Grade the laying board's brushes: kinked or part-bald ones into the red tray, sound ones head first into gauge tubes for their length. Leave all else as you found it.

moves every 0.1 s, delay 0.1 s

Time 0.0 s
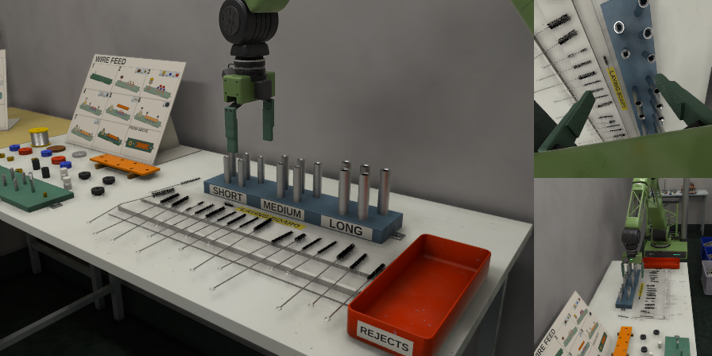C519 R490570504500600500562500578104e548427443

hold
B496500503
B484500512
B469499523
B457499531
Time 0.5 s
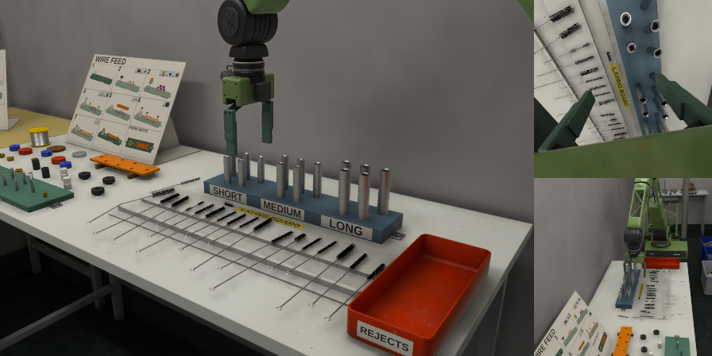C519 R490570498500600500560500580104e548427441

B450500536
B449502538
B453503535
B463503529
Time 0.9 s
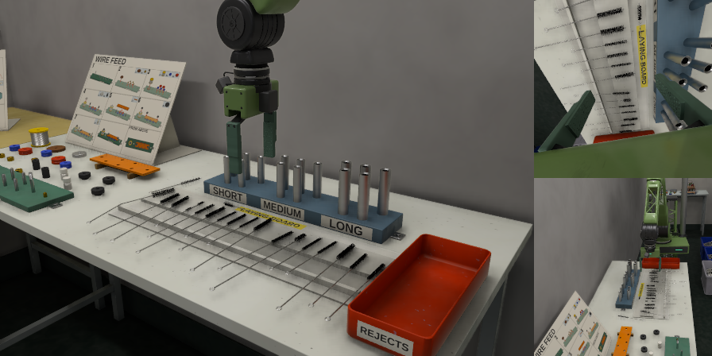C519 R492570469500600500551500586104e556427419

B476503519
B491502508
hold
hold
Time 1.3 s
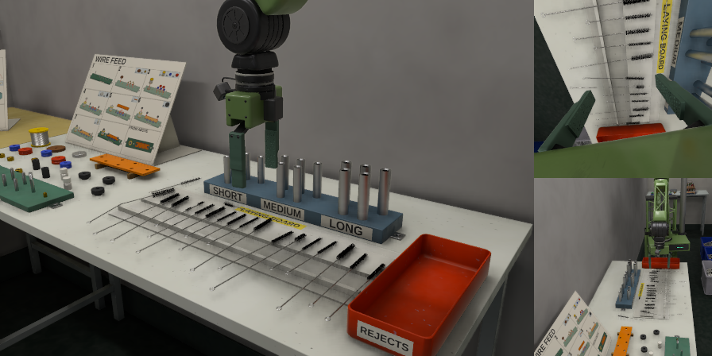C519 R494570455500600500547500588104e561427406

hold
hold
hold
R500501502500500500460
R499503504500502500460
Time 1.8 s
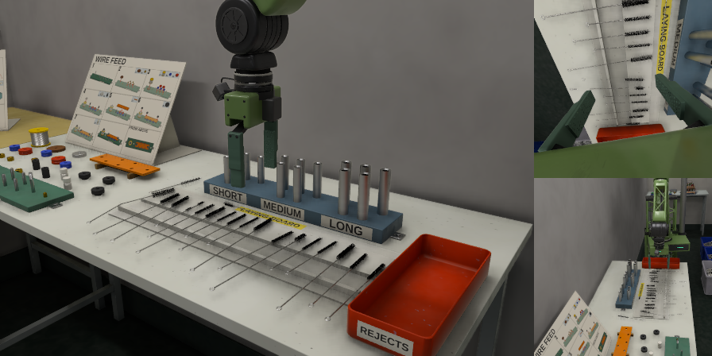C519 R493570456500600500547500588104e561427406

R499506508500508500460
R499509512500516500460
R498511515499527499460
R497513516499536499460
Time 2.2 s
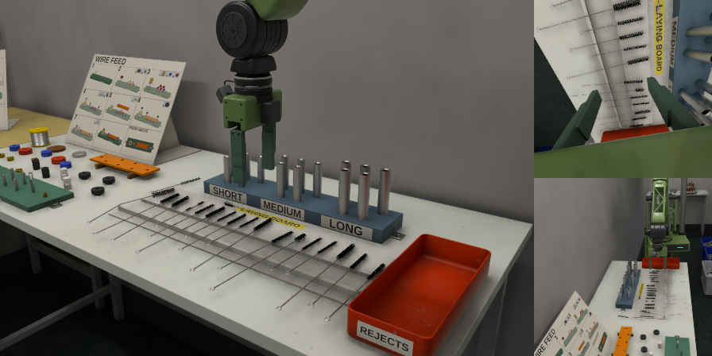C519 R493572459500600500558500582070e560429409

R497512517499540499460
R498511516499542499468
R498512516499543499500
R498513516499544499500
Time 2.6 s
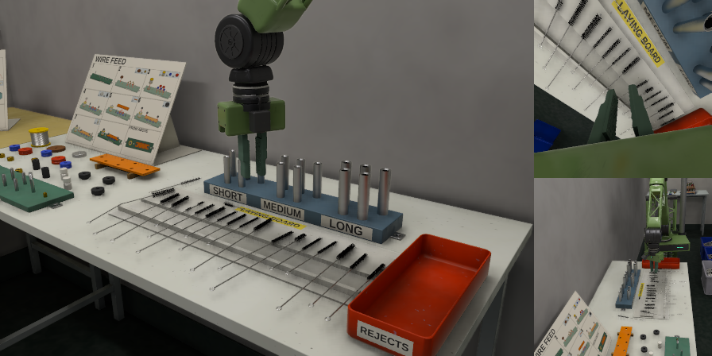C519 R492577466501600498593500536012e557435416

R498513516499544499500
R497513516499544499500
R497512516499545499500
R497513516499545499500
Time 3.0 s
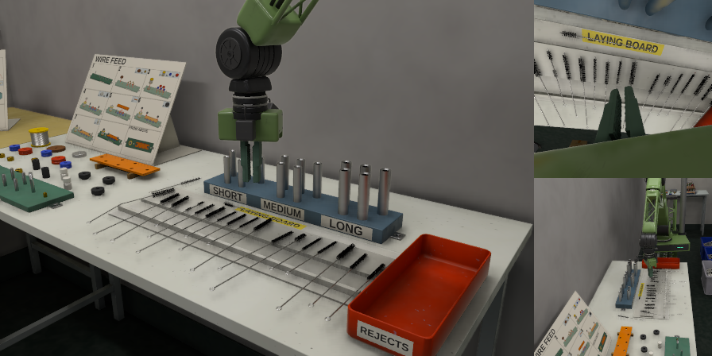C519 R491583473500600495595498470008e555440422

R497513516499544499500
R498512515499543499500
R497512515499543499500
R497512515500542499500
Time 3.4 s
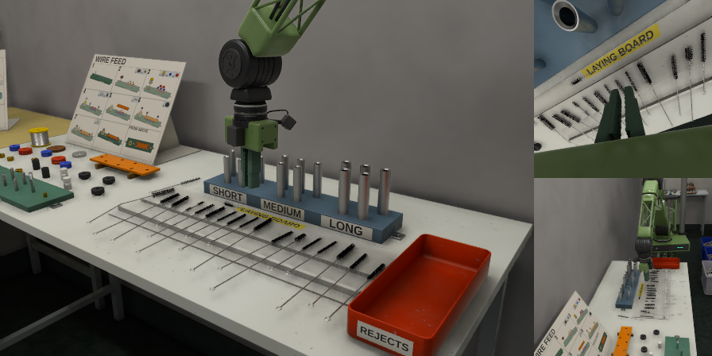C519 R490589480498600494556496417008e553446428

R497513515500542499500
R497514515499543499500
R497513515499542499500
R498512513499540499500
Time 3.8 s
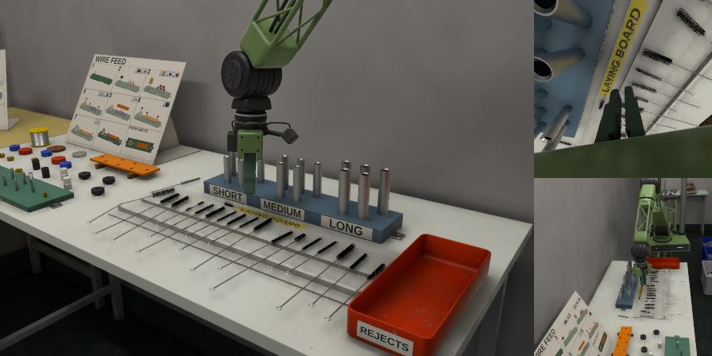C519 R489594487496600494494494400008e552451434

R499513511499536499500
R499510508500526499500
R499506504500516500500
R499503501500508500500
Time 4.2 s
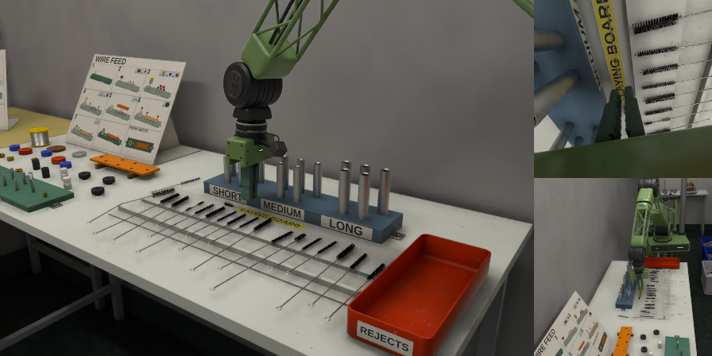C519 R488599492495600495446493416008e550455438

hold
hold
hold
R500504500
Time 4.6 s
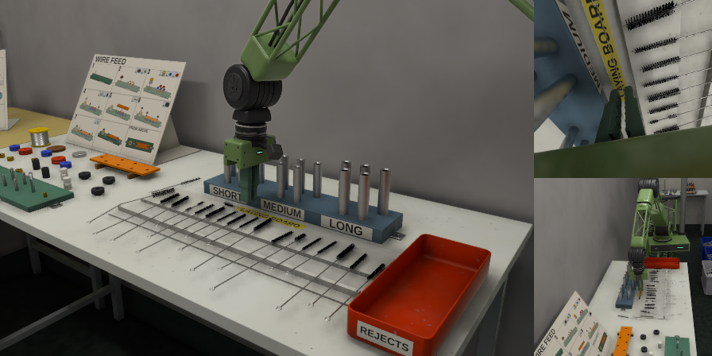C519 R488600492495600495440493421008e550456438

R501509500
R501513500500499500500
R500513500
R500511500
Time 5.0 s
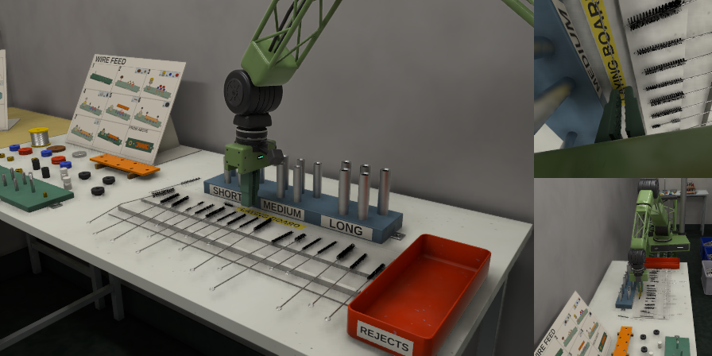C519 R488604492495600495440493420008e549457439

R500508500
R500505500
R500503499500500500492
hold
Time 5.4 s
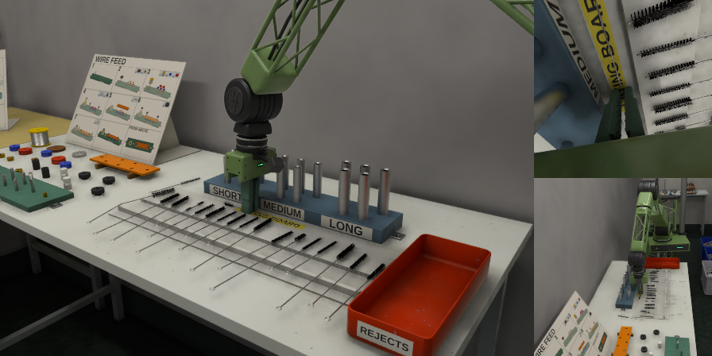C519 R488607492495600495440493420008e548459440

hold
hold
hold
hold
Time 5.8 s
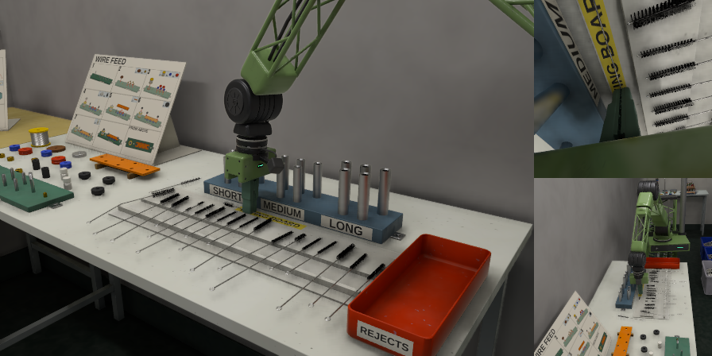C519 R488607492495600495440493420000e548459440

R500501500
R500497500
R500492499500498500500
R503482497500491501500
R506475494501483501500
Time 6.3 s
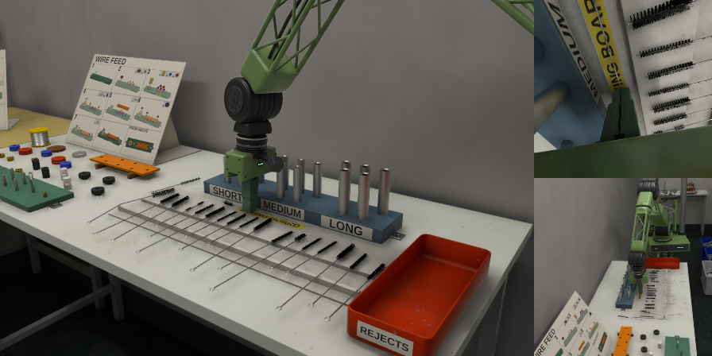C519 R488606492495600495441493419000e548459440

R511471488501473502500
R514474483501465502500
R517478481501462502500
R518483480501462502500
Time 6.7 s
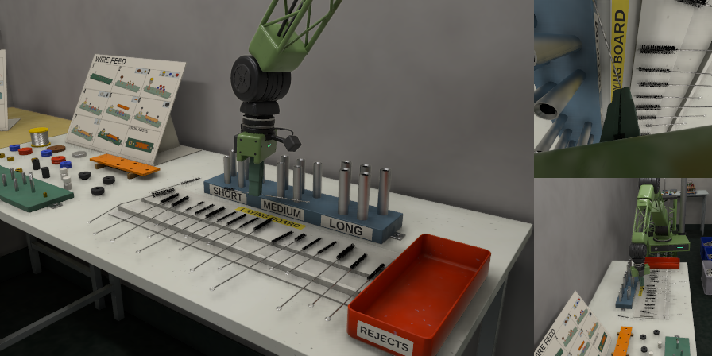C519 R493594487494600495476494403000e554449434

R519487480501461502500
R520489479501461502500
R520491478501461502500
R520492477502461502500
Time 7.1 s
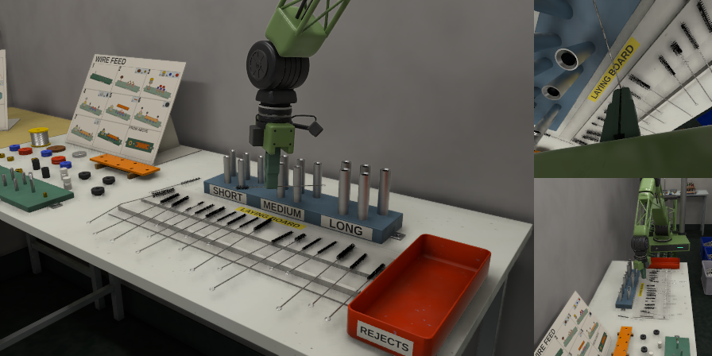C519 R501588478494600494534496406000e560440428

R521494477502461502500
R522496477501460501500
R522497477501460501500
R522497476501460502500
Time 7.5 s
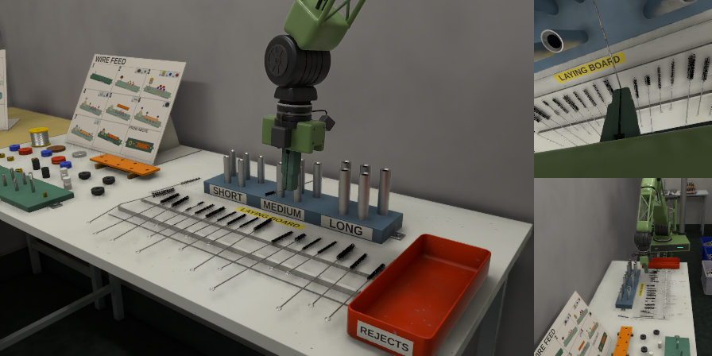C519 R510585468495600493581500442000e565433422

R522498477501459502500
R522499477501459502500
R521500476501460502500
R521500477501460502500
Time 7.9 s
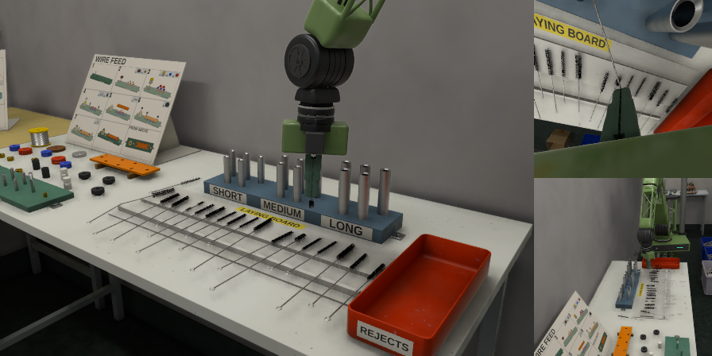C519 R519585457496600493600504500000e570427416

R522501477501460502500
R522502477501460502500
R522502476502460502500
R521503476502460502500
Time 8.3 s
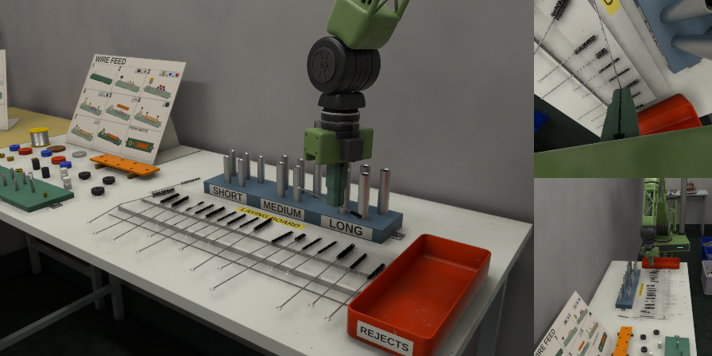C519 R529585447497600493582506557000e573422411

R521503477501459502500
R521503478501459502500
R521505477501460502500
R521505477501461502500
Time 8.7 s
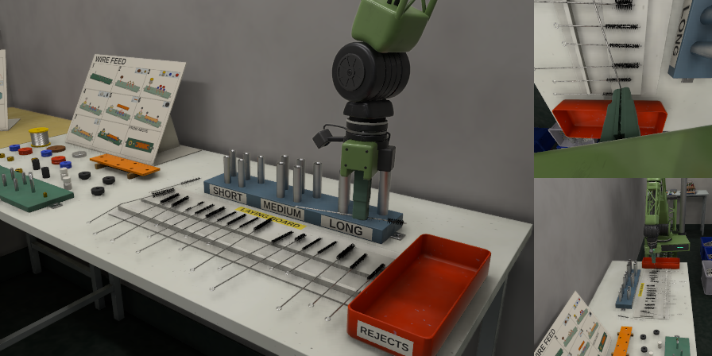C519 R538587436498600494533506594000e576419407

R521505478501462502500
R519505479502463502500
R518505480502464502500
R518506481501466501500
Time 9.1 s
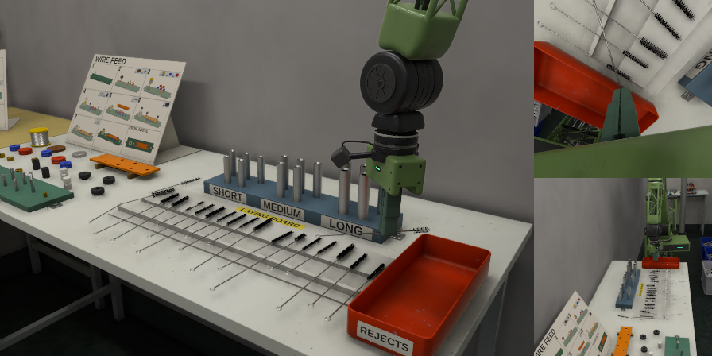C519 R546589426497600495476504597000e577417404

R516507483501469501500
R514507484501472501500
R512506487500475501500
R509506491500481501500
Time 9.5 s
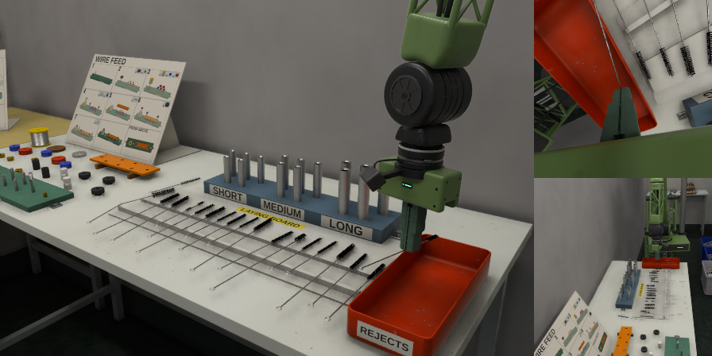C519 R553592418498600496434501575000e577417402

R506506494500488501500
R503503497500494501500
R501500500500498500500
hold
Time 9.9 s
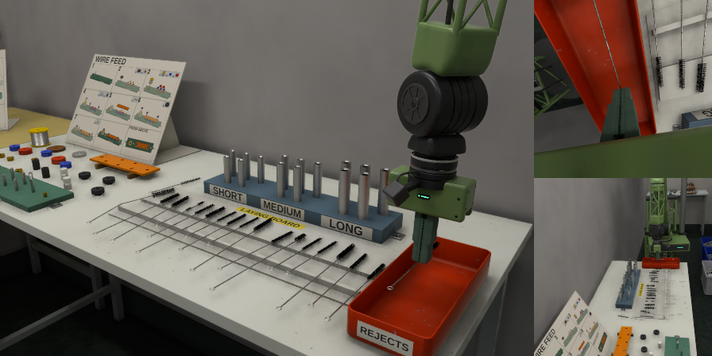C519 R556594415497600496420500560000e576417403

hold
hold
R499505500
R499510501
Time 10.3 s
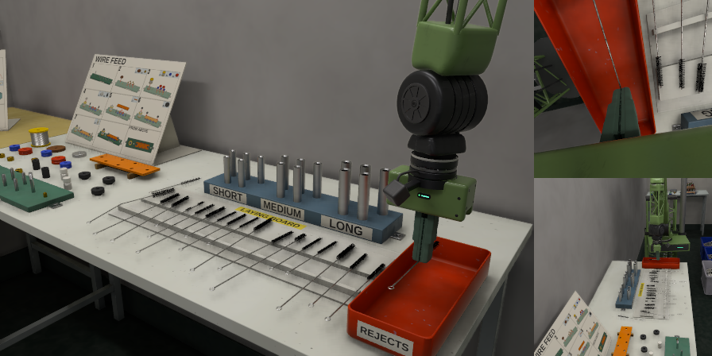C519 R556594415497600496420500560000e576417403

R499512501
R500511501
R500511500
R500510500
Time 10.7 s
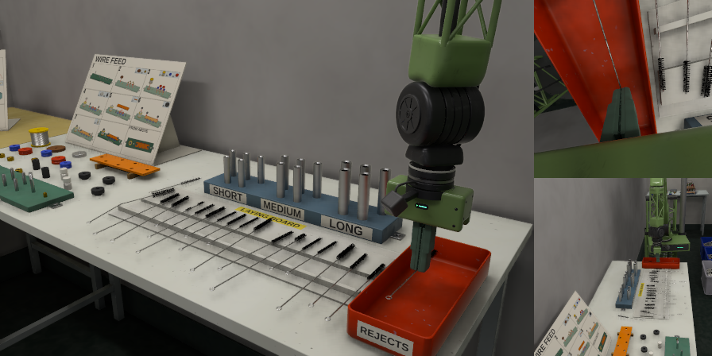C519 R556598416497600496420500560000e572421406

R500510500
R500509500
R500508500
R500507500
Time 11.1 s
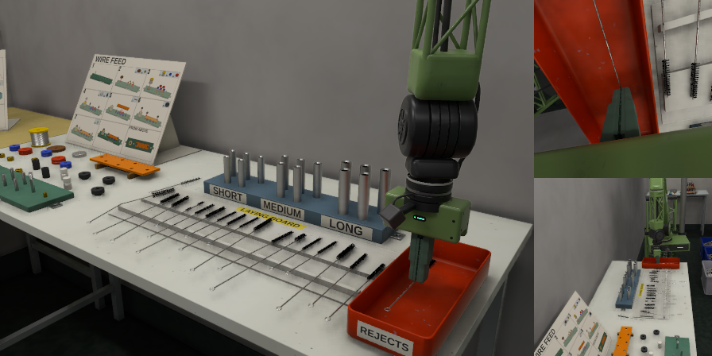C519 R556603416498600496420501560000e568425410

R500507500500500500500
R500505500500500500510
R500503500500500500508
hold
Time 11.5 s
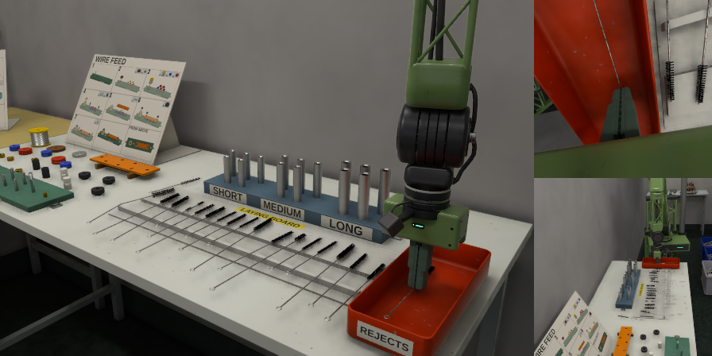C519 R556605416498600495420502560005e565427412

hold
hold
hold
R499497500
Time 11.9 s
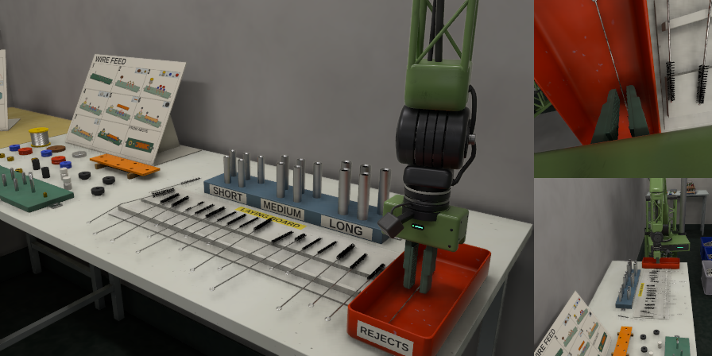C519 R556606416499600495420502560014e565427412

R499494500
R500492500
R499492500
R498491500
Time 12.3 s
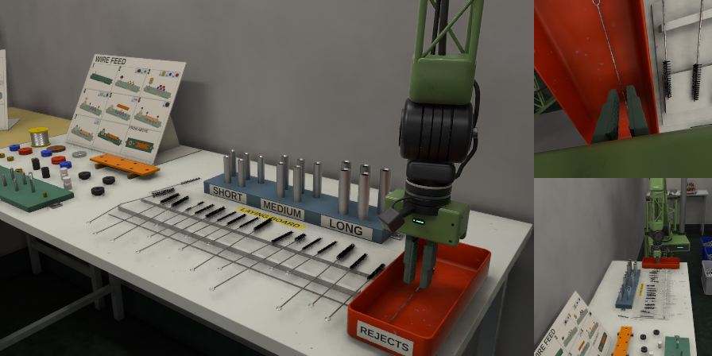C519 R555603416498600496420501560014e567425410

R498490500
R499489499
R497488499
R496488499501500499500
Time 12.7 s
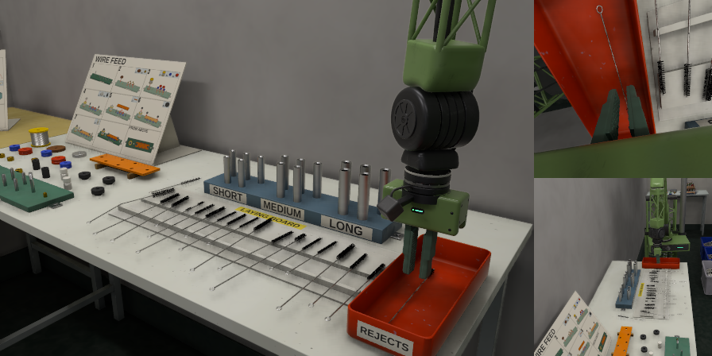C519 R555599416498600495420501560014e570422407

R494488499502500499500
R494488498502500498496
R495489498503500497500
R494490499505500497500
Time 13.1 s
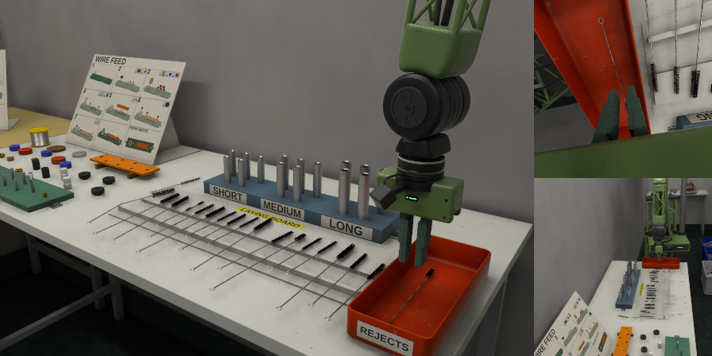C519 R552593415501600498420502560010e573418401

R493491499506500496500
R494492500506500495500
R494493500507500495500
R493493500509500494500
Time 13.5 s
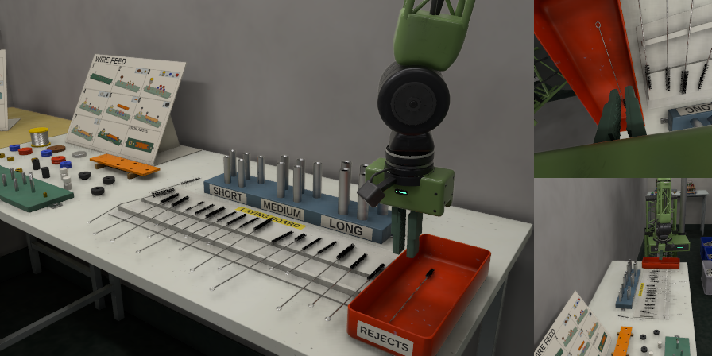C519 R550589415507600507420502560010e572416394

R489491500511500492500
R486491499514500491500
R484493499515499490500
R484495499516499489500
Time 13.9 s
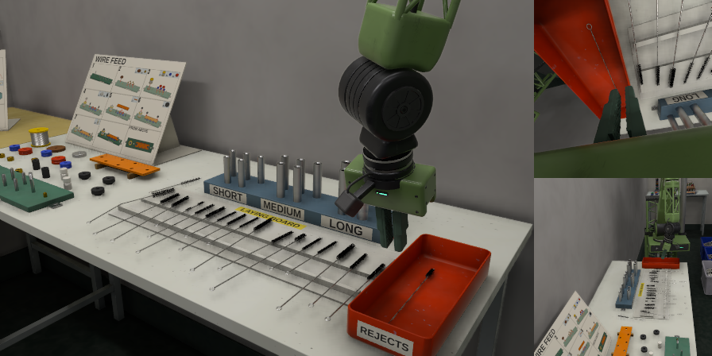C519 R545586415519595524420501560010e567416385

R485498499516500489500
R485501498516500489500
R486504498515500489500
R487510498514500490500
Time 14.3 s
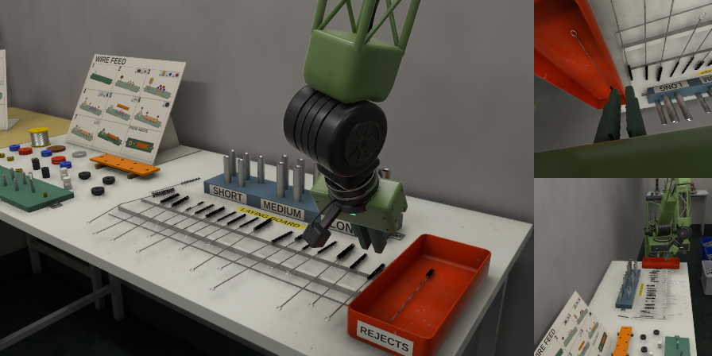C519 R538585414535582545420501560010e553422376

R488518498511500492500
R490523498508499494500
R495520498
R498513499
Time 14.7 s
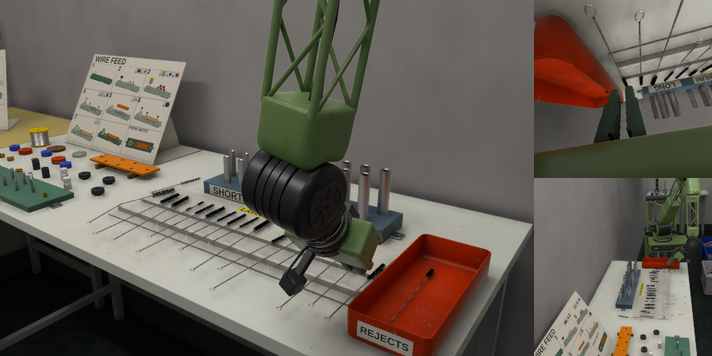C519 R533593413543571556420501559010e535435371

R500506500
hold
hold
hold
hold
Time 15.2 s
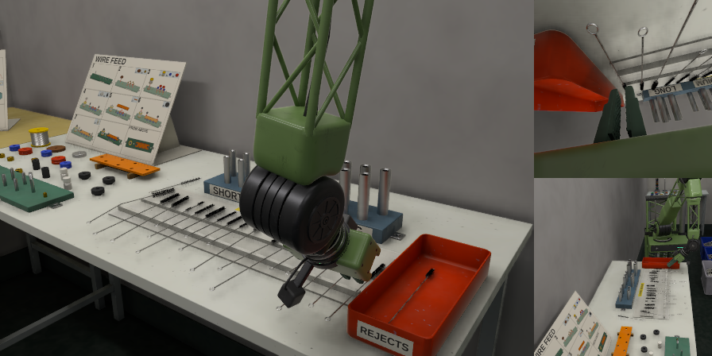C519 R533596413543571556420501559010e531438371

hold
R500500501
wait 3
R500506499
R500513498500501501500
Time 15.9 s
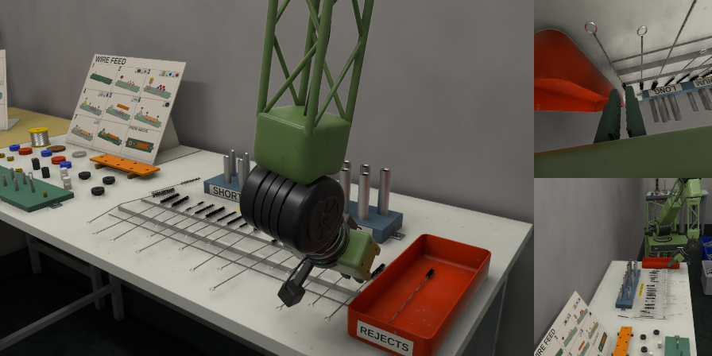C519 R533596414543571556420501559010e531438372

R500518499
R501517499501500501500
R500512499
R500505500500500500490
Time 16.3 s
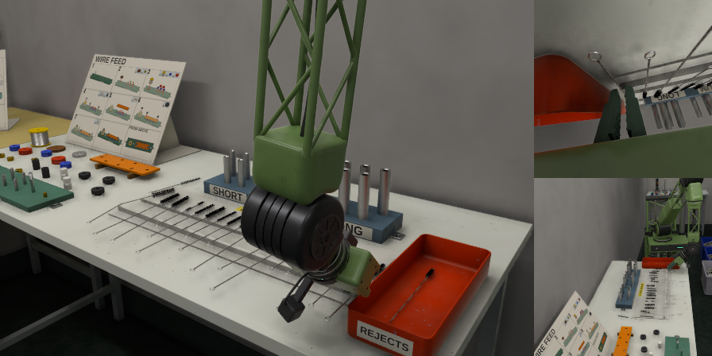C519 R533602413542571557420500560010e526443372

hold
R500500500
hold
hold
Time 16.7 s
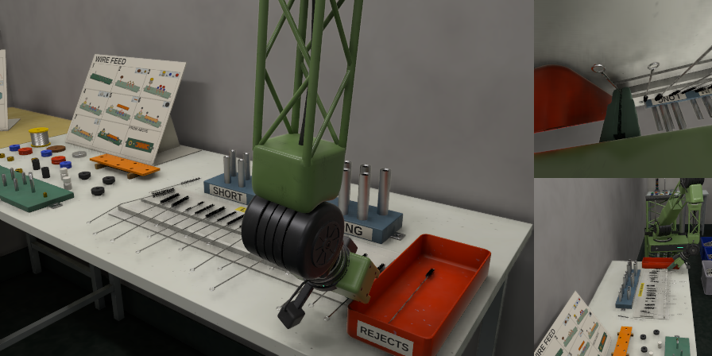C519 R533603413542571557420500560001e525445373

hold
hold
R500495501
R498487504501501501500
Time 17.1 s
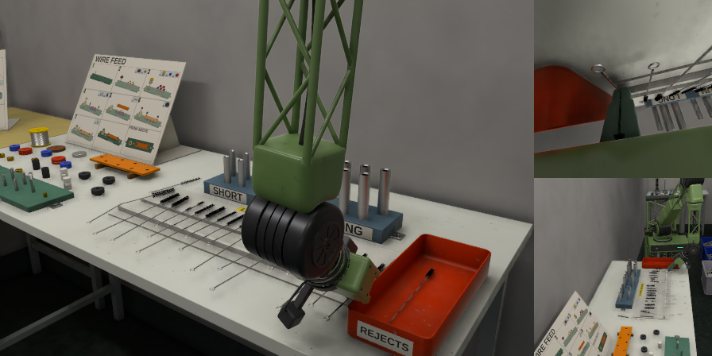C519 R533603413542571557420500560000e525445373

R496477511503506505500
R492469519507512510500
R489463528512520517500
R487461534516527522500
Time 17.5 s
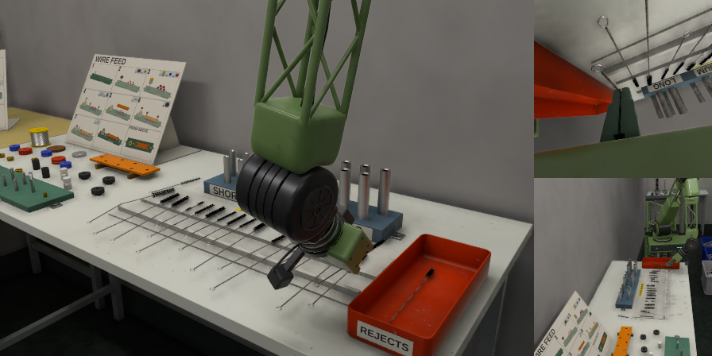C519 R531592419542571556429486570000e533437374

R486462539519532526500
R486464540520534528500
R487465542521535528500
R488467544521535528500
